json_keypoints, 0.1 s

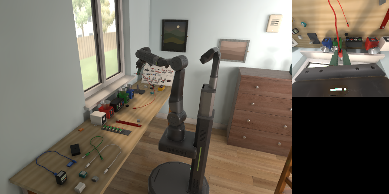R 480 -221 368, 36 -19 -91, 3 98 -19, 14. Base. Camera -185 1348 870, 32 -86 -40, -93 -36 1
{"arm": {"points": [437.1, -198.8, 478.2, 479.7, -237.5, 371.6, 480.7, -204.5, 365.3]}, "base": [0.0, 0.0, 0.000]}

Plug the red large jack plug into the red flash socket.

{"arm": {"points": [413.2, -165.9, 427.0, 454.9, -194.7, 317.8, 455.3, -174.9, 314.6]}, "base": [0.0, -0.1, 0.000]}
